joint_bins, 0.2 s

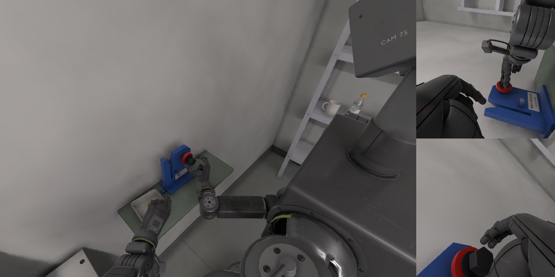R joints 3 -1 -42 85 85 79 -6, 501 -81 140, 100 -1 0, 0 -98 17, 50, tips 13 9 104, 19 70 106, 5 74 105, -9 34 51, -18 33 46. L joints 73 67 -124 117 -109 -33 132, 428 144 144, 70 -42 -58, 0 81 -58, 44, tips 13 0 105, 13 -78 106, 5 -37 62, -9 -34 56, -18 -33 50. Torso joints 792. Base. Camera 115 326 715, 48 -62 -62, -75 -66 7

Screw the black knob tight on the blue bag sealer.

123 131 140 113 72 113 97 158 128 128 128 128 128 128 128 125 128 128 128 128 128 128 128 128 128 128 128 128 128 128 140 128 128 128 128 128 128 128 128 128 128 128 128 128 128 128 128 128 128 128
